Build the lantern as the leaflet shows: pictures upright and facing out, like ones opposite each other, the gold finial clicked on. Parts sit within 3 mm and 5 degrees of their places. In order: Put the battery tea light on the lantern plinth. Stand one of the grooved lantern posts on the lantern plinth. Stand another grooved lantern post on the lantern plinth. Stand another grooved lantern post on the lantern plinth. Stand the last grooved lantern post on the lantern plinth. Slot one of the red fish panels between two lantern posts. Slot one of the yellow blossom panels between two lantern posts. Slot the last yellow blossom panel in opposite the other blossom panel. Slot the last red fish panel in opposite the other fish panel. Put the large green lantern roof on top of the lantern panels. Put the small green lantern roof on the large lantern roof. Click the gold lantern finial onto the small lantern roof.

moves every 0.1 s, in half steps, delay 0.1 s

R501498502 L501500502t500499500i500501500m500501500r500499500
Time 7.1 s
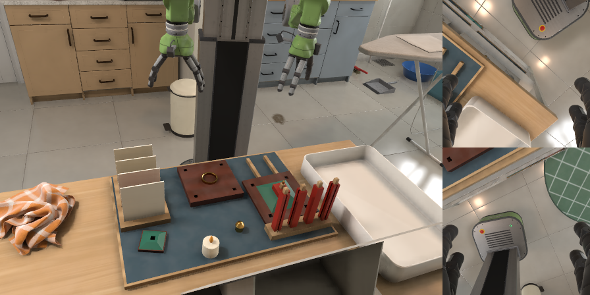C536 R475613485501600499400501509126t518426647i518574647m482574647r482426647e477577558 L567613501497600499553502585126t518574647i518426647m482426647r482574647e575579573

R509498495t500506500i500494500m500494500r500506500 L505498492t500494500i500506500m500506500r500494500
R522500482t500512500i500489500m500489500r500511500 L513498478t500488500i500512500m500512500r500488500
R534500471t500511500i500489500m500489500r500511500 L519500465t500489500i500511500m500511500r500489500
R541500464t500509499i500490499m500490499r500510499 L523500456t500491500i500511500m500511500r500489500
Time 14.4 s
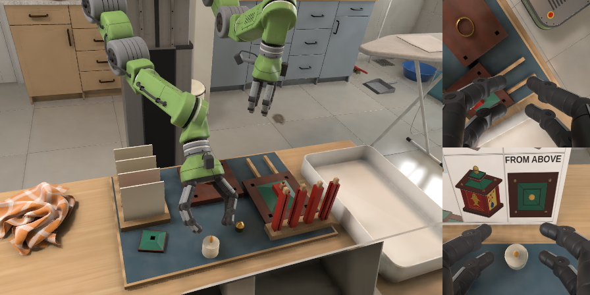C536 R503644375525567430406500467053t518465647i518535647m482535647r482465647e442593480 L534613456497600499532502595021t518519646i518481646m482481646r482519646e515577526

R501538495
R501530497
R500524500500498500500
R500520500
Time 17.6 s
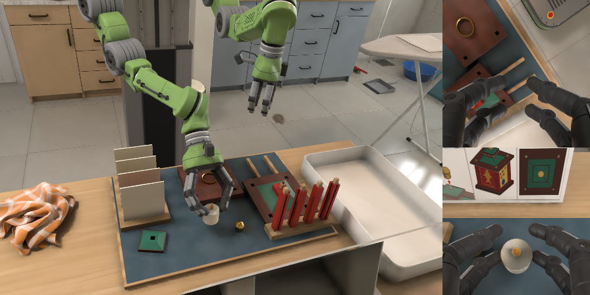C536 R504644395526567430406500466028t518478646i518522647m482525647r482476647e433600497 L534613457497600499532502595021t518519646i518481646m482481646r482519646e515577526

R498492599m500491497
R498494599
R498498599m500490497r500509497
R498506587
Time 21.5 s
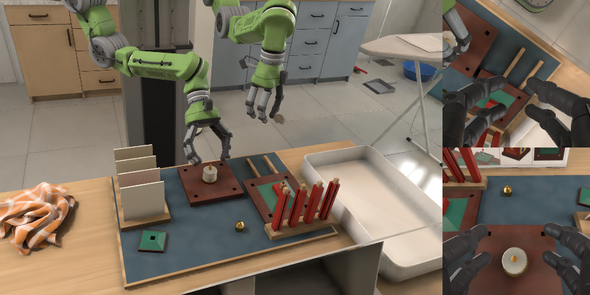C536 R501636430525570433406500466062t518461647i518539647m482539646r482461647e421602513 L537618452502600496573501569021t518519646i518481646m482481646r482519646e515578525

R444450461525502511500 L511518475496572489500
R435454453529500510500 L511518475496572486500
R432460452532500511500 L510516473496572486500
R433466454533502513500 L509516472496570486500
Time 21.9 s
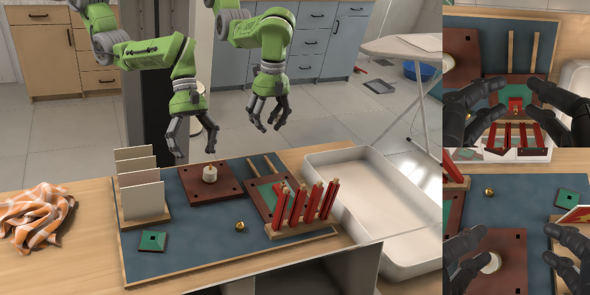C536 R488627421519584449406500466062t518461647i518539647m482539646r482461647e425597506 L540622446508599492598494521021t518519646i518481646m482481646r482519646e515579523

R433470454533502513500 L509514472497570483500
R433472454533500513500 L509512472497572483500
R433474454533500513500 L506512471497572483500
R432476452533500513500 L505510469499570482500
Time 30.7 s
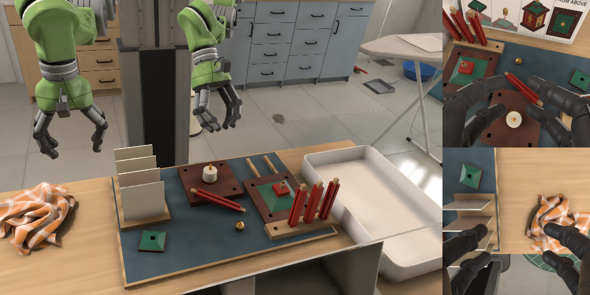C536 R429602390500600500406500466062t518461647i518539647m482539646r482461647e420560464 L507610425530581449415498447025t519520647i518480647m482480646r482520646e504578529

R478484499 L500494496507466508500
R494492501 L501494495506462510500
L501496495507458512500
L500496493507454512500
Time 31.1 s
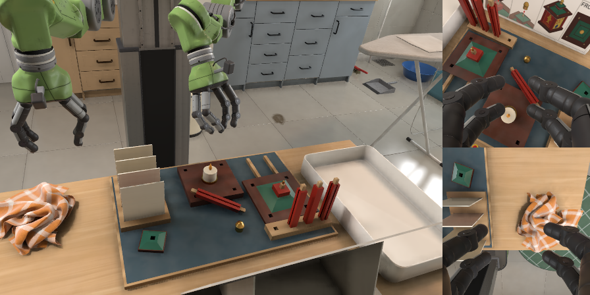C536 R424600389500600500406500466062t518461647i518539647m482539646r482461647e419558463 L507609424537585462433496426025t519521647i518479647m482479646r482521646e501574519

L500496493505448513500
L500496493505444516500
L502496492502442520500
L502496492501438521500
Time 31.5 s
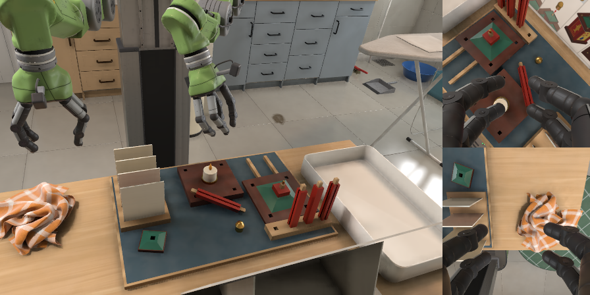C536 R424600389500600500406500466062t518461647i518539647m482539646r482461647e419558463 L507609422538590481468494406025t519521647i518479647m482479646r482521646e499568506

L504496491498434520500
L504496491493432520500
L503496493491432520500
L503496493491432520500
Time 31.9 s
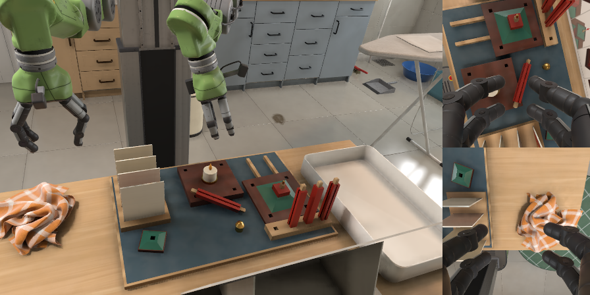C536 R424600389500600500406500466062t518461647i518539647m482539646r482461647e419558463 L507608420530595496519490402025t519521647i518479647m482479646r482521646e500565497

L503496493488432519500
L503498493484432516500
L504498495482432513500
L502498496481432511500
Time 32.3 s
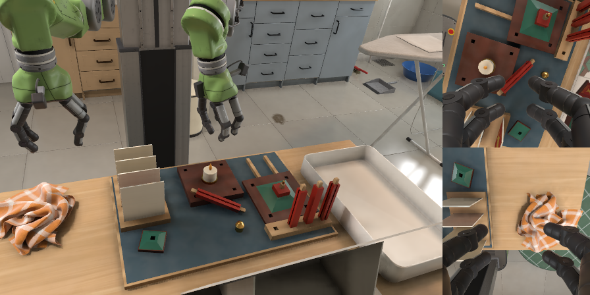C536 R424600389500600500406500466062t518461647i518539647m482539646r482461647e419558463 L507608418519598499566487426025t519521647i518479647m482479646r482521646e503567493

L502498496482430509500
L502500496481430507500
L501500495479432503500
L501500495478432499500
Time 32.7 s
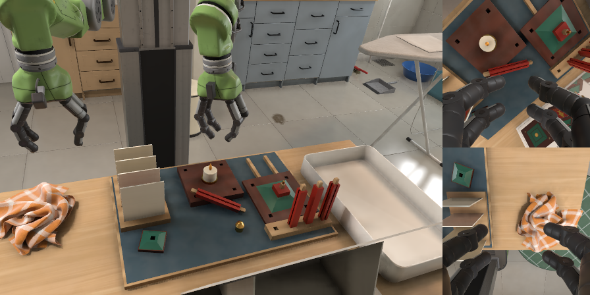C536 R424600389500600500406500466062t518461647i518539647m482539646r482461647e419558463 L507608416515599493595484472025t519521647i518479647m482479646r482521646e504572494

L499498494479430496500
L499498494478430494500
L499500494480432491500
L499502494482432490500
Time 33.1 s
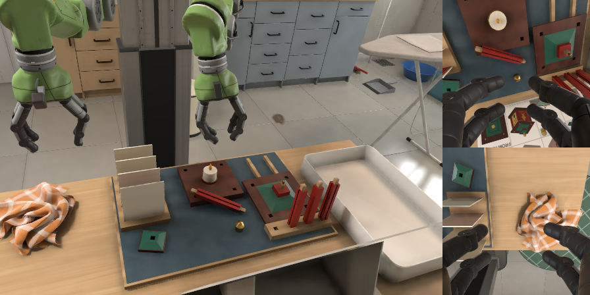C536 R424600389500600500406500466062t518461647i518539647m482539646r482461647e419558463 L507608414524596487595480526025t519521647i518479647m482479646r482521646e501576493

L499500491483430487500
Re500466504 L499500491484432484500e488496484
L499500491488436484500
L499500491491438485500
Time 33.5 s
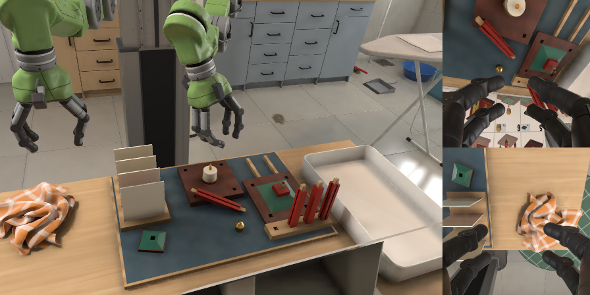C536 R424600389500600500406500466062t518461647i518539647m482539646r482461647e419554464 L507609411539592493567477571025t519521647i518479647m482479646r482521646e496574488

L499502491493442484500
L498502489494450485500
L501506486497468490500
L502512485
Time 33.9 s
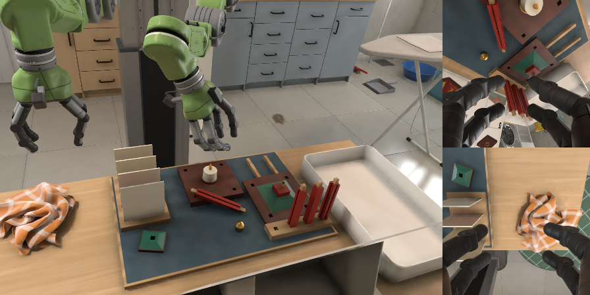C536 R424600389500600500406500466062t518461647i518539647m482539646r482461647e419554464 L507610409550586507530474592025t519521647i518479647m482479646r482521646e492565478

L504510491
hold
L502498503
hold
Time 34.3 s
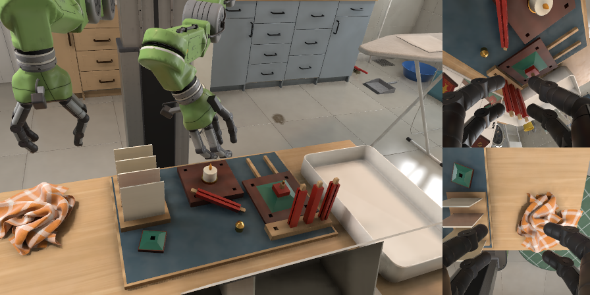C536 R425600389500600500406500466062t518461647i518539647m482539646r482461647e419554464 L507612406551586508528474592025t519521647i518479647m482479646r482521646e492564477

hold
R501504502e500506493 L500504504e502502496
R501516502e500516493 L502516503e502512496
R501530502e501528497 L502530503e502522496
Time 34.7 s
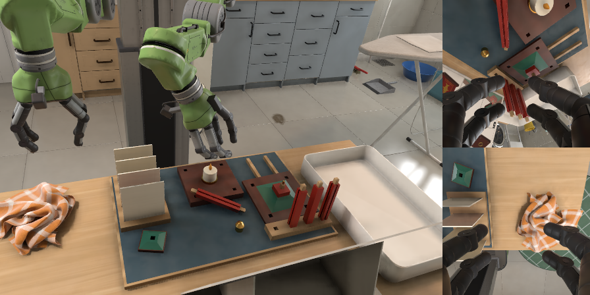C536 R424601389500600500406500466062t518461647i518539647m482539646r482461647e419556464 L507613406550586508528475592025t519521647i518479647m482479646r482521646e492566477

R502534503e501530497 L502532503e501526497
R500528504e500530496 L500528504e501526497
R500526504e500528496 L500526504e501526497
R500528504e501530495 L501526506e502526496
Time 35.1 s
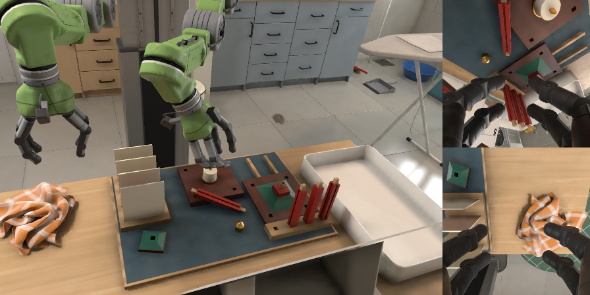C536 R424608389500600500406500466062t518461647i518539647m482539646r482461647e418563464 L507620406550586508528475592025t519521647i518479647m482479646r482521646e492572477

R502526503e501528495 L502524503e501524497
R501524502e501526495 L502524503e501524495
R501526502e500526496 L502528503e501526497
R500526504e500528496 L502526503e501526497
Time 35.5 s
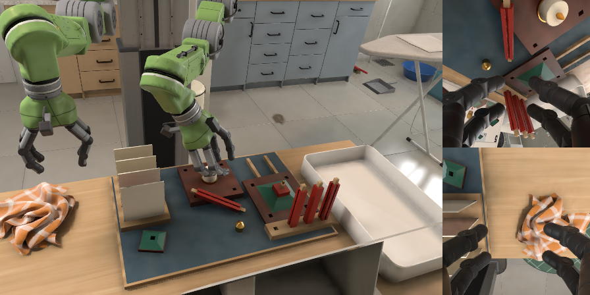C536 R424614389500600500406500466062t518461647i518539647m482539646r482461647e419569464 L507626406550586508528475592025t519521647i518479647m482479646r482521646e492578477

R500524504e500528496 L502524503e502526496
R502526503e501530495 L500526504e501526497
R502528503e501530495 L501528506e501526497
R502524503e501526495 L501524506e501524497
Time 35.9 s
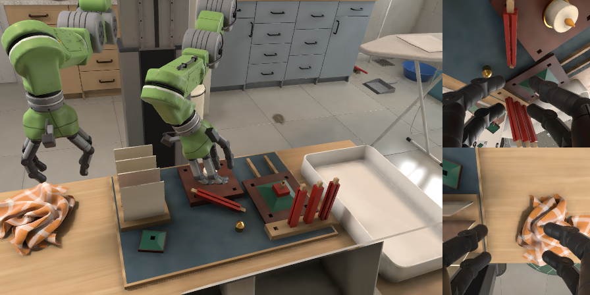C536 R424621389500600500406500466062t518461647i518539647m482539646r482461647e419575464 L507632406550586508528475592025t519521647i518479647m482479646r482521646e492584477

R501524502e501524495 L502522503e502522496
R501522502e501524495 L502522503e501522495
R500524504e501526497 L502524503e502524496
R500524504e500528496 L502526503e501524497
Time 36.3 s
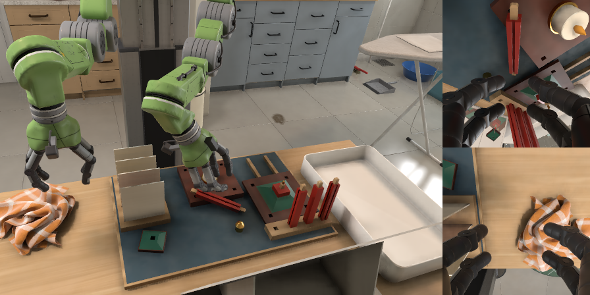C536 R424626389500600500406500466062t518461647i518539647m482539646r482461647e419581464 L507638406550586508528475592025t519521647i518479647m482479646r482521646e492590477

R500520504e501524495 L500520504e501522497
R501508502e500514493 L500508504e501516497
Re500506493 Le502506496
R502498503
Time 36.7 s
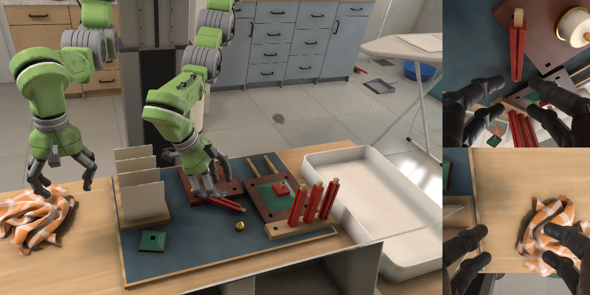C536 R424630389500600500406500466062t518461647i518539647m482539646r482461647e419584464 L507642406550586508529475592025t519521647i518479647m482479646r482521646e492594477

hold
hold
L503520512
L503540521
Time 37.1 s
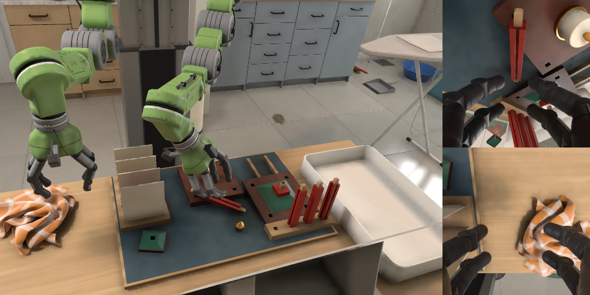C536 R424630389500600500406500466062t518461647i518539647m482539646r482461647e419584464 L507643407550586508529475592025t519521647i518479647m482479646r482521646e492595477

L503546521
L503542517
L501538513
L501530509
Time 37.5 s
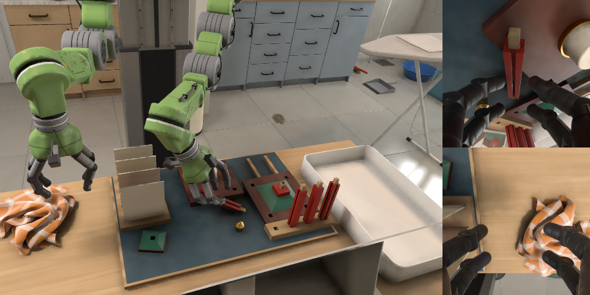C536 R424630389500600500406500466062t518461647i518539647m482539646r482461647e419584464 L508653410550586508528474592025t519521647i518479647m482479646r482521646e493601481

L501516506
hold
hold
Lt500496500i500503500m500502500r500498500
Lt500494500i500505500m500505500r500495500
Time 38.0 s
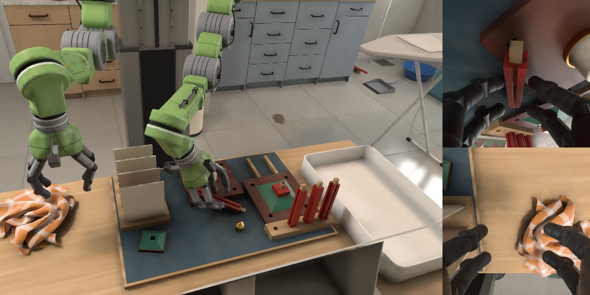C536 R424630389500600500406500466062t518461647i518539647m482539646r482461647e419584464 L508655410550586508528475592024t519520647i518480647m482479646r482521646e493602481

Lt500494500i500505500
Lt500494500i500505500m500505500r500495500
Lt500499500i500501500m500505500r500495500
Lm500505500r500495500
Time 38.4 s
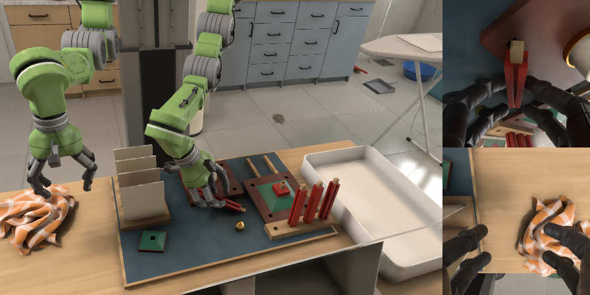C536 R424630389500600500406500466062t518461647i518539647m482539646r482461647e419584464 L508655410550586508528475592015t519515648i518483647m482485647r482515647e493602481

Lm500505500r500495500
Lt500499499m500505500r500495500
Lm500505500r500495500
Lm500505500r500495500
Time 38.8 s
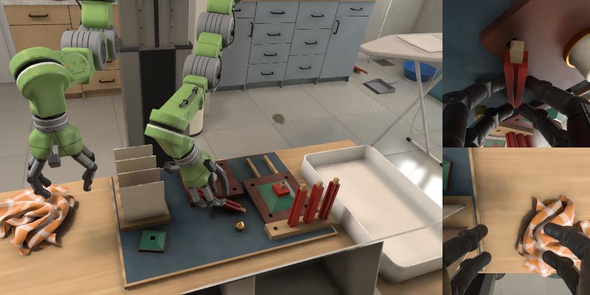C536 R424630389500600500406500466062t518461647i518539647m482539646r482461647e419584464 L508655410550586508528475592016t519515647i518483647m482491647r482509647e493602481

Lm500503500r500497500
Lt500491497i500513495m500510495r500490495
Lt500484493i500523490m500520489r500480489
L502496503t500479490i500530485m500526483r500474483
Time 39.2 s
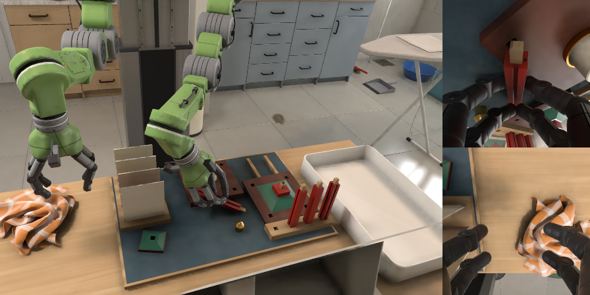C536 R424630389500600500406500466062t518461647i518539647m482539646r482461647e419584464 L508655410550586508528475592013t519513647i518485646m482494646r482506646e493602481

L502482503
L501468502m500525484r500475484
L499460503t500480490m500525485r500475485
L500462504501502502500
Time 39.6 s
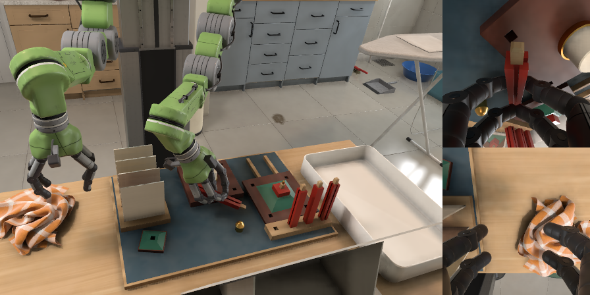C536 R424630389500600500406500466062t518461647i518539647m482539646r482461647e419584464 L508650410550586508529475592012t519513646i518485646m482495645r482505645e493601481

L501470506501512506500
L504480507502522508500
L506488510503532510500
L506488510505540513500
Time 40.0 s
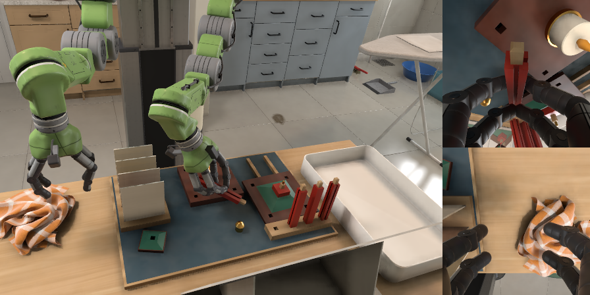C536 R424630389500600500406500466062t518461647i518539647m482539646r482461647e419584464 L508645411546589502544476586012t519513646i518485646m482495645r482505645e495604485

L506486510507548516500
L508484509510554517500
L509484511512560516500
L509486511514562515500
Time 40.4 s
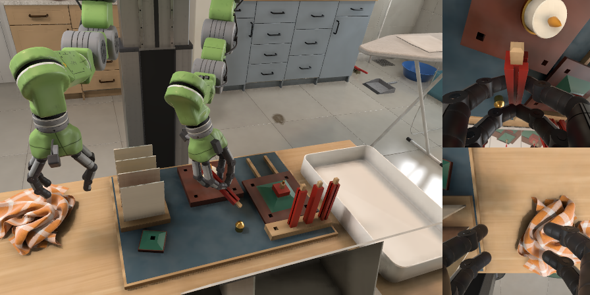C536 R424630389500600500406500466062t518461647i518539647m482539646r482461647e419584464 L509642412533594492577478560012t519513646i518485646m482495645r482505645e499608490

L509486511518562515500
L508486509521564511500
L508488509521564508500
L506490510523564507500
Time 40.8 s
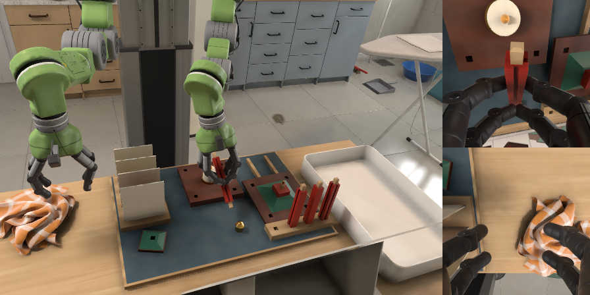C536 R424630389500600500406500466062t518461647i518539647m482539646r482461647e419584464 L510640414520598493597481514012t519513646i518485646m482495645r482505645e503605491

L506488510524564505500
L508488509522564501500
L508488509522564498500
L506488510523564496500
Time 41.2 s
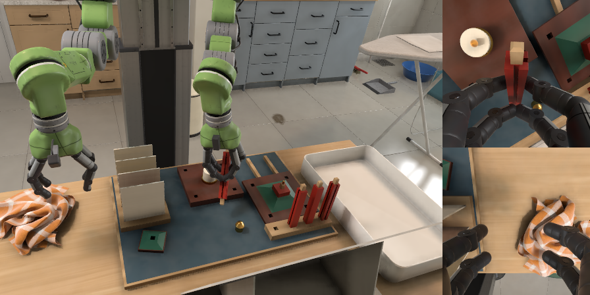C536 R424630389500600500406500466062t518461647i518539647m482539646r482461647e419584464 L511638416517599501592484464012t519513646i518485646m482495645r482505645e505598489

L503488510521564492500
L503490510520564490500
L504490511518564487500
L504490511517564485500
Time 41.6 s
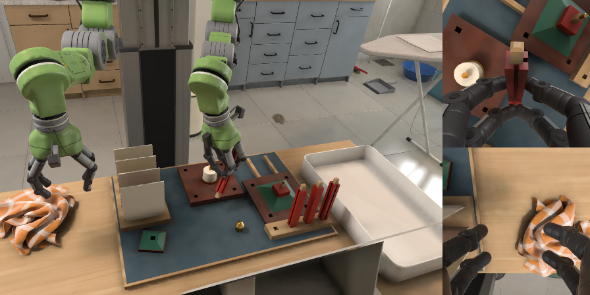C536 R424630389500600500406500466062t518461647i518539647m482539646r482461647e419584464 L512636417526596506563488423012t519513646i518485646m482495645r482505645e503592489

L504492511516562484500
L503492512513562483500
L504492514509562480500
L505492513507558480500
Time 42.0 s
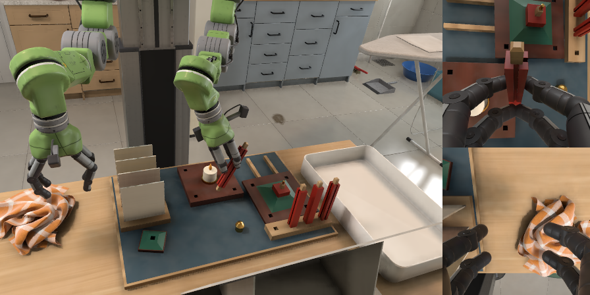C536 R424630389500600500406500466062t518461647i518539647m482539646r482461647e419584464 L513634419540592500520491402012t519513646i518485646m482495645r482505645e500592495

L505494513505554481500
L505494513503552482500
L505494513501548483500
L505494513499544482500
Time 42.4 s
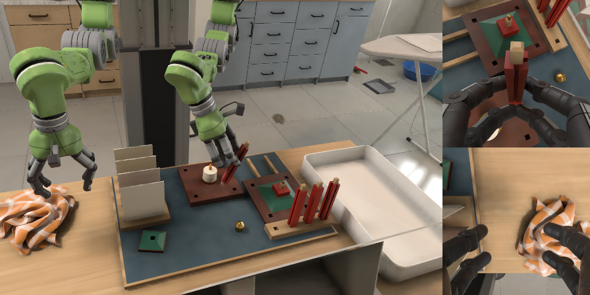C536 R424630389500600500406500466062t518461647i518539647m482539646r482461647e419584464 L514633421549586484479494402012t519513646i518485646m482495645r482505645e499597505

L504496511498542485500
L504498511496538486500
L505498513496536489500
L507498512496534489500
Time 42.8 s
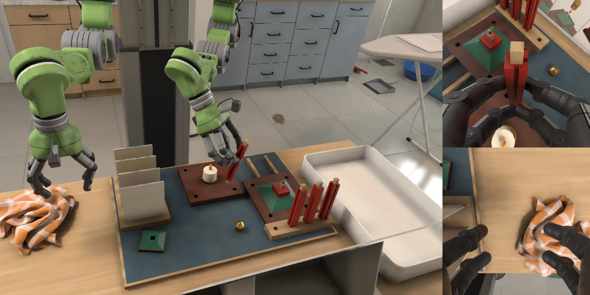C536 R424630389500600500406500466062t518461647i518539647m482539646r482461647e419584464 L515632423550580467450496413012t519513646i518485646m482495645r482505645e501603516

L506496510496530489500e511514542
L505498509495528491500e510512541
L506500510495526491500e513514541
L506500510495524491500
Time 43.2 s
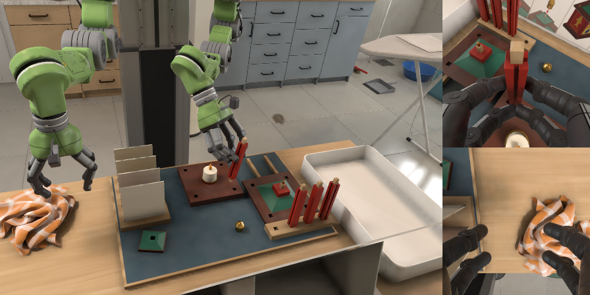C536 R424630389500600500406500466062t518461647i518539647m482539646r482461647e419584464 L516632424547575454432497426012t519513646i518485646m482495645r482505645e503607525

L505498509494522494500
L505500509494522494500
L505502509494522494500
L503502510494522494500
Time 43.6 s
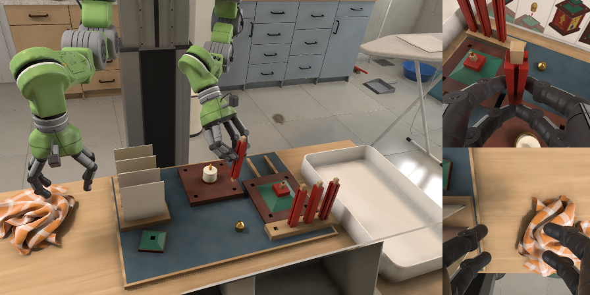C536 R424630389500600500406500466062t518461647i518539647m482539646r482461647e419584464 L517632425542571443421498439012t519513646i518485646m482495645r482505645e505610533

L505502509494520494500
L505504509494520494500
L505506509494522494500
L505510509493522497500
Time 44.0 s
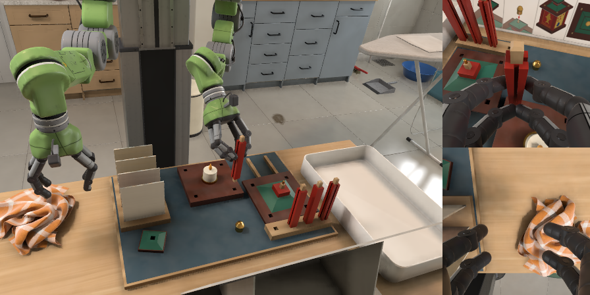C536 R424630389500600500406500466062t518461647i518539647m482539646r482461647e419584464 L517633426535567434412500453012t519513646i518485646m482495645r482505645e507612541

L505520509495518499500
L505526509496510498500
L503516505497504499500
hold
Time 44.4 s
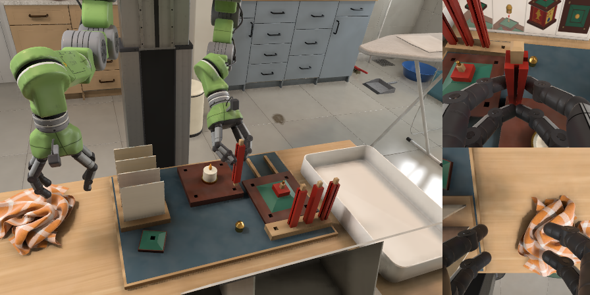C536 R425630389500600500406500466062t518461647i518539647m482539646r482461647e419584464 L518637427530565430408500461012t519513646i518485646m482495645r482505645e508614546

L499500503
hold
L501500502500502500500
L501502502500504500500
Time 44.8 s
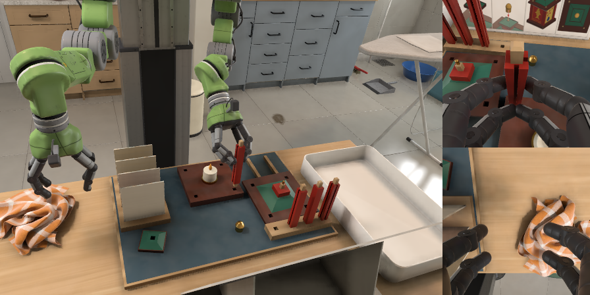C536 R424630389500600500406500466062t518461647i518539647m482539646r482461647e419584464 L518637427529565429408499461012t519513646i518485646m482495645r482505645e508614546

L502504503500504500500
L502506503500506500500
L502506503500506500500
L502506503500506500500
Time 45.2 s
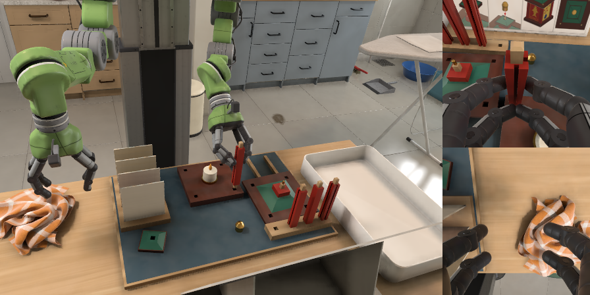C536 R425630389500600500406500466062t518461647i518539647m482539646r482461647e419584464 L518639427526565429406499465012t519513646i518485646m482495645r482505645e508614548

L501506502499506498500
L499506503
L499508503
L501510502
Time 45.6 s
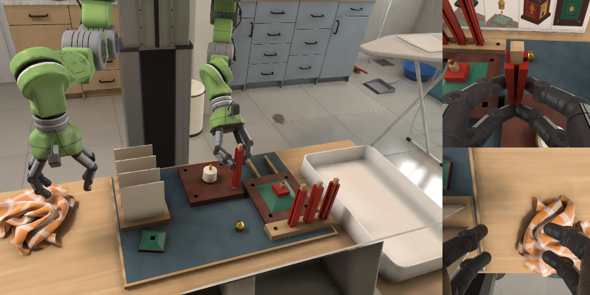C536 R425630389500600500406500466062t518461647i518539647m482539646r482461647e419584464 L518640427525564428405500467012t519513646i518485646m482495645r482505645e508615548

L501510502
L501510502
L499510503
L499508503
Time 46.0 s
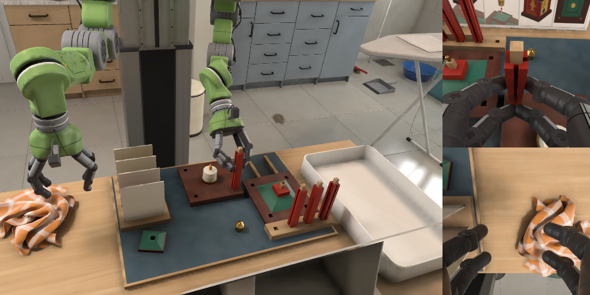C536 R425630389500600500406500466062t518461647i518539647m482539646r482461647e419584464 L518643427525564428406500467012t519513646i518485646m482495645r482505645e508616549

L501508502
hold
hold
L500502504501500502500
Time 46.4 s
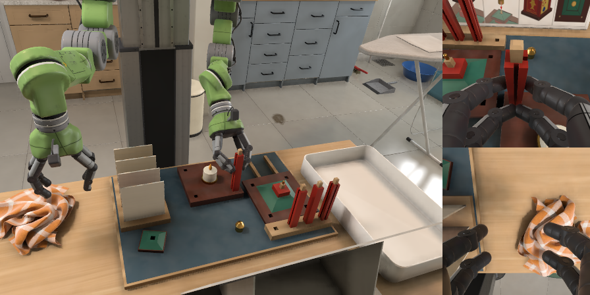C536 R424630389500600500406500466062t518461647i518539647m482539646r482461647e419584464 L518644427525564427405500467012t519513646i518485646m482495645r482505645e508616549

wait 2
Lt500484492i500522490m500519489r500481489
Lt500495498i500508498m500507497r500493497
Lt500501500i500499500m500499500r500501500
Lt500501500i500499500m500499500r500501500
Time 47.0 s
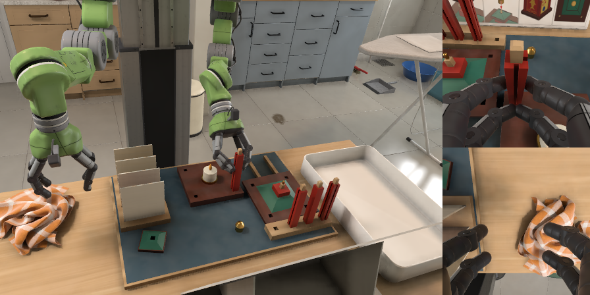C536 R424630389500600500406500466062t518461647i518539647m482539646r482461647e419584464 L518644427525564428405500467013t519514646i518485646m482494645r482506645e508616549

Lt500501500i500498500m500499500r500501500
Lt500502500i500498500m500498500r500502500
Lt500505500i500495500m500493500r500507500
Lt500506500i500495500m500489501r500511501
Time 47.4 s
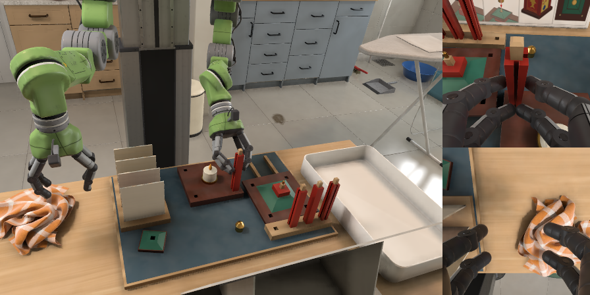C536 R425630389500600500406500466062t518461647i518539647m482539646r482461647e419584464 L518644428525565428405500467018t519516647i518482647m482492646r482508646e508616549

Lt500503500i500497500m500490501r500510501
Li500501500
L500496500m500497500r500503500
L500478500
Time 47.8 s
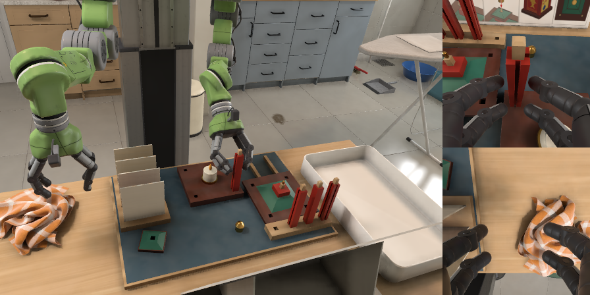C536 R425630389500600500406500466062t518461647i518539647m482539646r482461647e419584464 L518644428525565428405500467026t519521647i518479647m482481647r482519647e508616549

L499456503m500499500r500501500
L500438504
L501430502m500501500r500499500
L501422502t500496498i500506498m500506498r500494498
